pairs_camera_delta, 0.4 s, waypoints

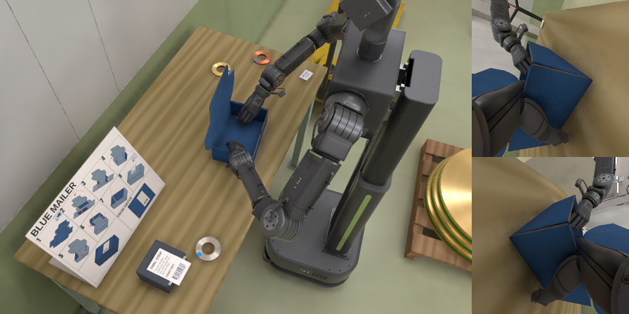R 41 -163 1678, -48 39 79, -30 77 -56, 65, tips 13 -2 104, 18 76 105, 3 76 105, -10 77 102, -22 75 92. L -17 2 1569, -44 31 84, -29 84 -46, 59, tips 13 -2 104, 18 -73 105, 3 -74 105, -11 -74 102, -23 -76 91. Base. Camera 1328, 1 -55 -83

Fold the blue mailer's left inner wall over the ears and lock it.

R: position x=+1 y=-39 z=-58 rotation rx=-8.0 ry=+10.7 rz=-8.0 grip=+1 thumb thumb_x=-1 thumb_y=+1 thumb_z=+0 index index_x=+0 index_y=+1 index_z=+0 middle middle_x=+0 middle_y=+1 middle_z=+0 ring ring_x=+0 ring_y=+1 ring_z=+0 little little_x=-1 little_y=+5 little_z=-2 | L: position x=+0 y=-33 z=-50 rotation rx=-2.2 ry=+10.9 rz=-6.6 grip=-2 thumb thumb_x=+0 thumb_y=-2 thumb_z=+0 index index_x=+0 index_y=+3 index_z=+0 middle middle_x=+0 middle_y=+2 middle_z=+0 ring ring_x=+0 ring_y=+2 ring_z=+0 little little_x=+0 little_y=+2 little_z=+1 | base forward=+0 left=+0 turn_left=+0.0
